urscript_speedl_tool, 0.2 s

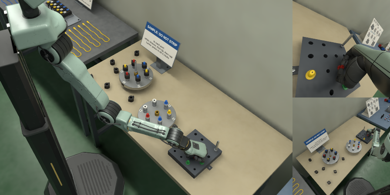R 256 1430 823, 2 100 0, 100 -2 1, 2, tips 23 40 129, 25 70 131, 8 53 89, -13 49 79. Base. Camera 2328, 0 75 66, 100 0 0

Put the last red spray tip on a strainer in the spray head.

speedl(in_tool([0.000, 0.001, -0.002, 0.00, 0.00, 0.00]), a=5)
rq_move(255)
set_thumb([0.000, 0.013, -0.009])
set_index([0.000, -0.015, -0.008])
set_middle([0.000, -0.003, -0.018])
set_ring([0.000, 0.000, -0.015])
set_base([0.000, 0.000, 0.00])
